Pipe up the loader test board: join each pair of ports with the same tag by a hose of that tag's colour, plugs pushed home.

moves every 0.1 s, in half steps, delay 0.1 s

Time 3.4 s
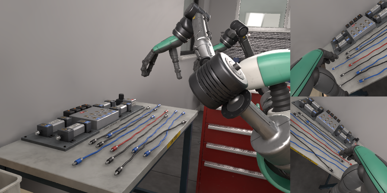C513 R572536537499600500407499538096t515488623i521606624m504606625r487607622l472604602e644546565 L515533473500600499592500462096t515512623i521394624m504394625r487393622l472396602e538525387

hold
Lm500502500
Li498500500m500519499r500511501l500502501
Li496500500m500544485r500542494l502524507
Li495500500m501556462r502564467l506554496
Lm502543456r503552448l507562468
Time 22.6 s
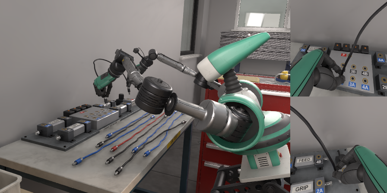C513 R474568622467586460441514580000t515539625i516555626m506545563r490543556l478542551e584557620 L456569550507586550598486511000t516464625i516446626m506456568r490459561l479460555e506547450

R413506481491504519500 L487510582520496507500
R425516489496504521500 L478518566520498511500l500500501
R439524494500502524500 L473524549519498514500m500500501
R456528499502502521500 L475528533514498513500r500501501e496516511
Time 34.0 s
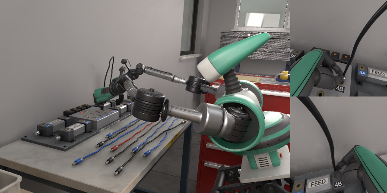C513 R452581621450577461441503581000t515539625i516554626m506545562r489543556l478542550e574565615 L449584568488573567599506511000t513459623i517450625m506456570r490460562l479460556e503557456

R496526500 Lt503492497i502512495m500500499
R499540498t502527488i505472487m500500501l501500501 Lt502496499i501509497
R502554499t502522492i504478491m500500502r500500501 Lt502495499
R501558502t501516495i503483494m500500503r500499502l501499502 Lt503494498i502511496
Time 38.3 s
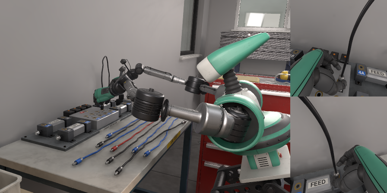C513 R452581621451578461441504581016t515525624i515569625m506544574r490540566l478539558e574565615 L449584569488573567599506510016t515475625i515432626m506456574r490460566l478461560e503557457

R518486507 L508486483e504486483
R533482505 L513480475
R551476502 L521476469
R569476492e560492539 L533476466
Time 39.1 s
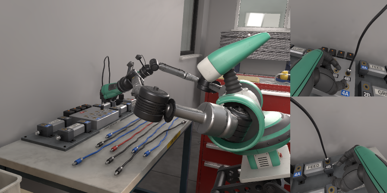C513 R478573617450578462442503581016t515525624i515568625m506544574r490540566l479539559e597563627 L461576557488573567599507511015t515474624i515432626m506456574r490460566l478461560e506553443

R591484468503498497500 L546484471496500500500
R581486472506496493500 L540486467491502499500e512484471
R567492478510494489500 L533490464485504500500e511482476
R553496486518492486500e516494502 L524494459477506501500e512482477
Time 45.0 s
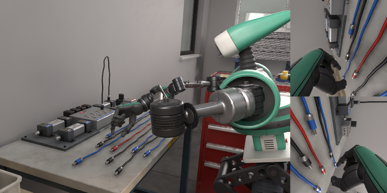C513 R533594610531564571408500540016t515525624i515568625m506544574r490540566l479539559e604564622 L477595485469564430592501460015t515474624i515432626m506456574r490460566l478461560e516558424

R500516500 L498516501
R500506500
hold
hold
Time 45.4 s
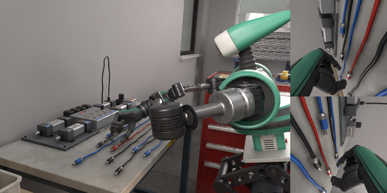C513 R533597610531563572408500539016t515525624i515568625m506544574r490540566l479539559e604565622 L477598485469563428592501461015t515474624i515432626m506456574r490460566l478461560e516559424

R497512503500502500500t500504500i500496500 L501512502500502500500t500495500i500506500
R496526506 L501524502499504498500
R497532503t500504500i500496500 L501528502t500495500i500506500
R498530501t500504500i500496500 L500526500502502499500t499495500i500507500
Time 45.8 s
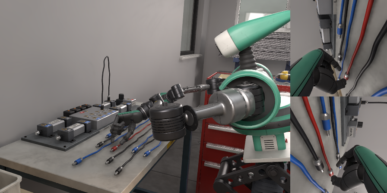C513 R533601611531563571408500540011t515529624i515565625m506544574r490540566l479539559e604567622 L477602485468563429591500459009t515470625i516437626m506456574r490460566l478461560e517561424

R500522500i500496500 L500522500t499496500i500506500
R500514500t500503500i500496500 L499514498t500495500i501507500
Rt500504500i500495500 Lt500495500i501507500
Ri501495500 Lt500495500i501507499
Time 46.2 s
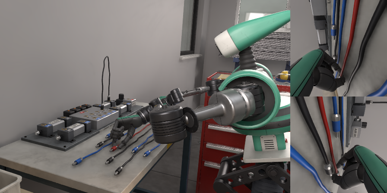C513 R532604611531563572408499540006t515532624i515562626m506544574r490540566l479539559e604568621 L477605485467563430591501458001t515465625i516442627m506456574r490460566l478461560e517562424

Rt501504500i501493500 L500508500t500495500i501505499
Rt500504500i501492499 Lt501493498i502512497
R503508501t500504500i501491499 Lt501491497i502513496m500500498r500499498l501499498
Rt500504500i501490498 Li502514496m500500497
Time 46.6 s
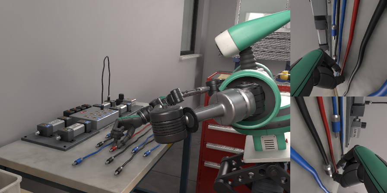C513 R532604611530563572408499540000t515537624i515560627m506544574r490540566l479539559e604568621 L477605485467563430591501459000t515463625i516444627m506456574r490460566l478461559e517562424

R503502501497502497500t500504500i502490498 L502500499501500497500r500500497l501499498
R503494501493504499500t500504500i502489498 L502492499503498497500m500500498r500500498l500500498
R499480503490506502500t500505500 L497478503508496494500
R494464507485508506500t500504500i501492498 L492462506515494494500m500500499
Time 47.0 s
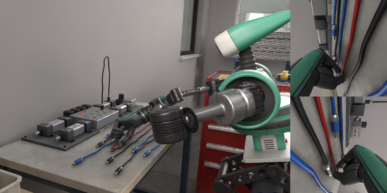C513 R532603611532566568409500542000t516538625i516556627m506544574r490540566l479539559e604568622 L476604486470566431592500460000t515464625i516446626m506456571r490459563l479460557e517562424

R491454510481512511500t500513496i502484495m500500499r500500499l500500499e503478507 L489452509521490493500m500500498r500499498l500500499
R487450516478516514500t502524490i505474489m500500497r500500497l500500498 L483448512525486493500e496482502
R485450520476518515500t503532484i507466483l500500497 L478450516527482493500m500500498l500500499e494480507
R483452521475518513500t503531485m500500497r500500497 L476450519529482492500r500500499
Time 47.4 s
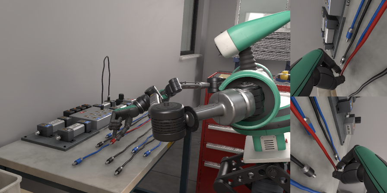C513 R529593613531579553414499552000t516539625i516555627m506544572r490540564l479539557e605564623 L473594489480579442595501469000t515464625i516446626m506456569r490459561l478460556e516558424

R482456523474518516500m500500497r500500497l501501498 L476454519529484492500
R482458523475518517500m500500497r500500497l501501498 L476458519530484494500l501499499
R480464524476518519500m500500497r500500497l501501498 L474462520531484495500
R480470524474516520500m500500497r500500497l500500498 L473468523533486495500
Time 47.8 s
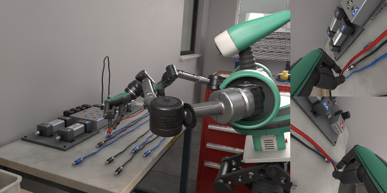C513 R526585617528589535421500562000t516539625i516555627m506544569r490540561l479540555e606562624 L469586493490590457598501480000t515464625i516446626m506456568r490459561l479460555e515556426

R481474526475514522500m500500497l500500498 L471472523533488497500
R479476527475514522500m500500497r500501497l500500498 L471476523533488497500
R479476527475514522500m500500497l500501498 L472478525533490497500
R478478525475512524500m500501498 L472478527534490498500
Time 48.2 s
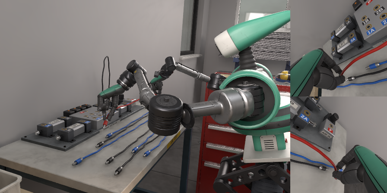C513 R521580622515598514428501570000t516539625i516555627m507544565r490541558l479540552e608561624 L463580499497598479599501490000t515464625i516447626m506456568r490459561l479459555e515556428

R476478526475512524500m500501498r499501499 L477478527534490498500m500500499
R474478526475512522500r499501499l500501499 L480478530535490496500e499498503
R472480527475510524500 L482478534535492496500
R470480526475508524500r500501499 L485478537536494498500
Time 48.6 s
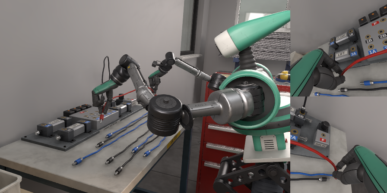C513 R514575627496600492435503576000t516539625i516555627m507545563r490542556l478542551e609562625 L458575508501600508600499498000t516464625i516447626m506456567r490459561l479459555e514556429

R468480527474508524500 L487482540536494498500
R466482523475508524500 L484482544533496497500
R465484519476508521500 L477486553533498495500
R462484514477506518500e490500498 L471488565531500495500
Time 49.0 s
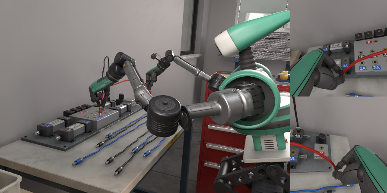C513 R507572631480595477438507578000t516539625i516555627m507545563r490542556l478542551e608563624 L455572517504595530600496500000t516464625i516447626m506456567r490459561l479459555e513559433

R461486510479506518500 L463490577529500496500
R459488507479506518500 L458494585526502495500m500500501
R460490502481506517500 L456494591526504495500
R460492502483506516500 L456496591527504497500l500501501e492494573
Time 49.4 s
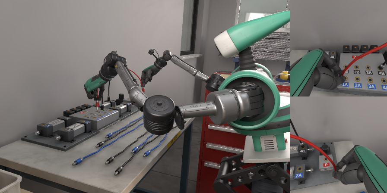C513 R496568633466586462441512580000t516539625i516555626m507545563r490542556l478542551e604564623 L446570538510585551600491497000t516464625i516447626m506456568r490459561l479459555e511560447

R456496504485506520500 L455502583526504500500m500500501r500500501
R455504506487504521500 L452508571524502505500
R454518509492502523500 L454518555522502510500m500500501l500500501
R456524510497502523500 L457526542519500514500m500500501
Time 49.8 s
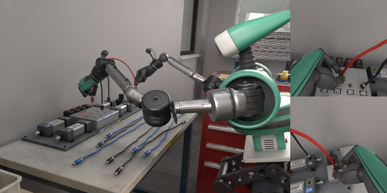C513 R486569634453576455441511580000t516539625i516555626m507545563r490542556l478542551e600567620 L436571554510575565599493493000t516464625i516447626m506456569r490459562l479460556e511560460

R465528511500502520500 L464528527514500513500
R475524507502502514500 L474526516509500511500
R485520504 L485520506506498508500
R494514502502500504500 L494514502
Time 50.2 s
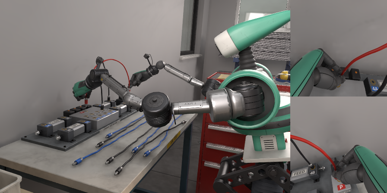C513 R480574636445571456441505581000t516539625i516555626m507545563r490542556l478542551e599571619 L430576559505570571600500492000t516464625i516447626m506456570r490459562l478460556e512564464

hold
Lm500500499l500500499
Lr500500499
hold
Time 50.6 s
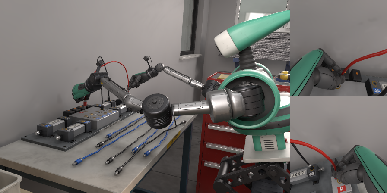C513 R479575636444570456441503581000t516539625i516555626m507545563r490542556l478542551e599571619 L430578559504570571600501493000t516464625i516447626m506456569r490459562l478460555e512564464

Lm500500499
R500500500 L502500499
R505506507 L504506498
R510512513 L507510495
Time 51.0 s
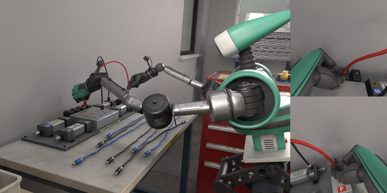C513 R479576637444570456441503581000t516539625i516555626m507545563r490542556l478542551e600571619 L430578559504570571600501493000t516464625i516447626m506456568r490459561l478460555e512565464

R509510511 L505510496
R503506503 L502506499
R500506500 L500506500
R499508498 L500506500
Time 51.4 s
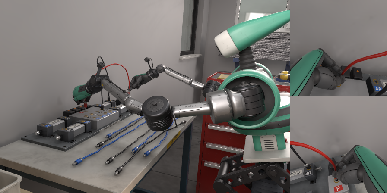C513 R480578638444570456441503581000t516539625i516555626m507545563r490542556l478542551e601572619 L430580559504570571600501493000t516464625i516447626m506456568r490459561l478460555e512566463

R502508499 L502508499
R502508499 L502508499
R502510499 L500510500
R500512500 L500512500
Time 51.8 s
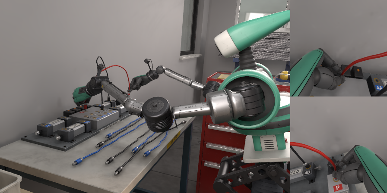C513 R481580638444570456441503581000t516539625i516555626m507545563r490542556l478542551e601573619 L430582559504570572600501493000t516464625i516447626m506456568r490459561l478460555e512567463

R500512500 L500512500
hold
hold
R498508501499500498500t502526489i505472488 Lm500500501
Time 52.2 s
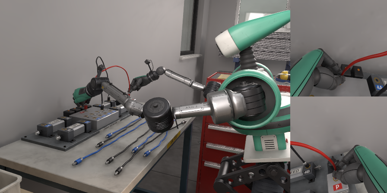C513 R481580638443570456441503581000t516539625i516555626m507545563r490542556l478542551e601573619 L431582559504569572600502493000t516464625i516447626m506456568r490459561l478460555e513567463

R497508499t501520492i504478491m500500501r500500501l500499501 Lr500500501
R496508495508500494500t501515495i503483494m500499503r500500502l500499502 L498510501497500497500l501500501
R493508490516500491500t500511496i502488496m500499504r500499503l501499503 L496512502493500494500m500500501
R493508488520500491500m500499504r500499503l501499503 L496514502491500495500
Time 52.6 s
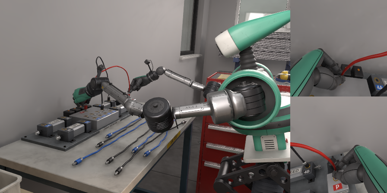C513 R480580637445574460441500581000t516538625i517555627m507544565r490542558l478541553e601573619 L431582559505571571600500493000t516464625i516447626m506456569r490459562l479460556e512566464

R493510490520500491500m500500504r500499503l501499503 L496516500491500495500
R495520493512500493500 L496526500
R497532497m500500502r500500502 L496538500
R497544499 L498546501
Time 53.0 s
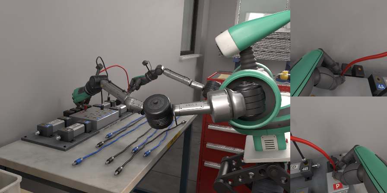C513 R480582636448579467441495581000t516538625i517555627m507544569r490541561l479540555e600573618 L430584558506572569600498493000t516464625i516447626m506456570r490459562l479460556e513566466

R498556501l500500501 L498560501
R496560502t499511497 L496564502
R492562501 L495564504
R492560501m500500501
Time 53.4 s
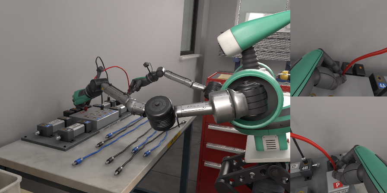C513 R481583636446578468441492581000t517539625i518555627m507544569r490541562l479540556e601574618 L430585558504571571600500493000t520465625i516447626m506456570r490459562l479460556e513567465

R494550501 L497550508
R494538501e499498503 L496520511
R496524500 L500484515
R496512500 L500472515e494478502
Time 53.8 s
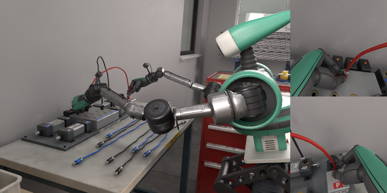C513 R480583636446578468441493581000t517539625i518555627m506544570r490541562l479540556e601573619 L430591556506573568600498494000t515462624i517449626m506456570r490459562l479460556e513569465

R497500499 L502462514
R499494498 L503464512
R500492500 L505474511
R500492500t500512496i502485495
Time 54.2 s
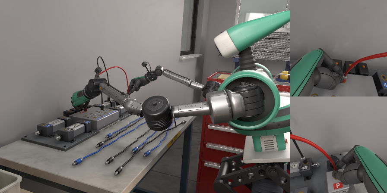C513 R480582636449580467441495581000t516539625i517556627m506544570r490541562l479540556e600572619 L430585558506573568600497493000t512461624i517451625m506456570r490459562l479460556e512565465

Rt500513496i502484495m500500499r500500499l500500499 Lt504492498i501508497
Rt500514495i502483494m500500498 Li501507497
Rt500516495i502482494
Rt501517494i503482493r500500499l501500499
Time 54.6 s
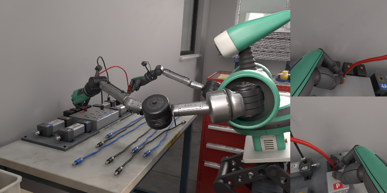C513 R480582636449580467441495581000t516538625i516554626m507544569r490541561l478540555e600572619 L430585558506573568600497493000t512460624i517451625m506456570r490459562l479460556e512565465

Rt501518493i503481493m500500499
Rt501519493i503479492r500500499
Rt499520492i500478491m500500499l500501499
Rt498521492i497478491m500500499r500500499
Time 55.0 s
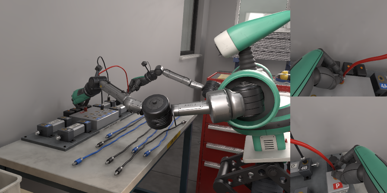C513 R480582636449580467441496581000t519539625i522554627m507544568r490541560l479540555e600572619 L430585558506573568600497493000t512460624i517450625m506456570r490459562l479460556e512565465

Rt499522491i499476490m500500498
Rt502523491i504475489r500501498l500500499
Rt502524490i504474489
Rt502525489i504473488m500501499
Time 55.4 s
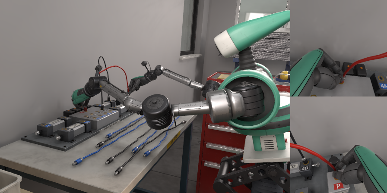C513 R479582636449579467441495580000t515539625i516554626m507544566r490542558l478541553e600572619 L430585558506573568600497493000t512460624i517451625m506456570r490459562l479460556e512565465

Rt503526489i505472487l500501499
Rt503527488i505471487m500501499r499500499
Rt503528488i505470486m500500499
Rt503528487l500500499 Lt503493498
